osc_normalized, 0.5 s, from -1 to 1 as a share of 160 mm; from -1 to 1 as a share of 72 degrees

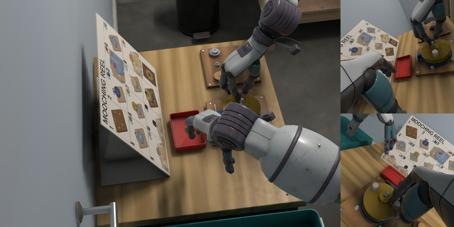R 617 326 94, 1 3 -100, 82 58 2, 8, tips 21 41 153, 35 69 156, 9 69 154. L 633 565 122, 0 0 -100, -78 63 0, 119, tips 21 14 152, 30 -129 154, 5 -130 154. Camera 399 1415 1311, 24 -60 -76, -95 -30 -6

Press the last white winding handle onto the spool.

[0.001, -0.001, 0.031, 0.000, 0.000, 0.000, 0.58, 0.005, -0.077, 0.000, 0.005, 0.089, -0.004, 0.000, 0.079, 0.002, 0.000, 0.000, 0.000, 0.000, 0.000, 0.000, -1.00, 0.000, 0.000, 0.000, 0.000, 0.000, 0.000, 0.000, 0.000, 0.000]
